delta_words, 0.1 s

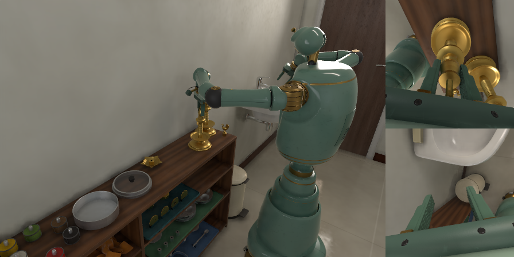R 640 545 1825, -38 86 33, 86 46 -22, 56. L 58 604 1388, 2 100 -1, -36 2 93, 31. Base. Camera 1621, 1 45 89, 100 -2 0

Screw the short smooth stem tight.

R right 0 L left 2 up 1 cw 29 close 12 B500500500
